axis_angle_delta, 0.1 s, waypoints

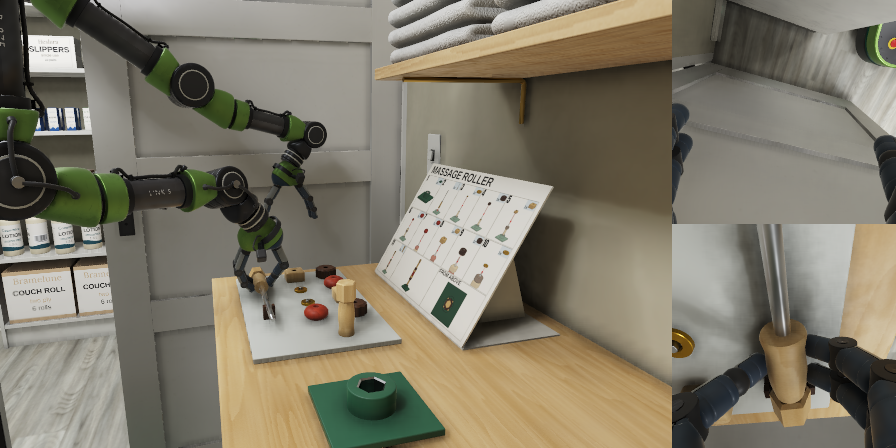R 447 -59 39, 7 30 -95, -98 22 0, 23, tips 0 -19 145, 12 20 146, -12 21 147. L 637 242 108, 0 0 -100, -100 0 0, 126, tips 0 75 145, 12 -74 147, -12 -74 147. Base. Camera 141 -995 378, 45 87 -22, 89 -46 -1

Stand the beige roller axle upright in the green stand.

right position: 0.0 -0.7 4.3; rotation: -0.11 0.15 -0.98 0.4; gripper: 0.8; thumb: 0.0 1.0 -0.3; index: 0.0 -0.7 -0.3; middle: 0.0 -0.8 -0.2
left position: 0.1 -0.1 0.0; rotation: 0.15 -0.99 0.03 0.1
base: 0.0 0.0 0.0
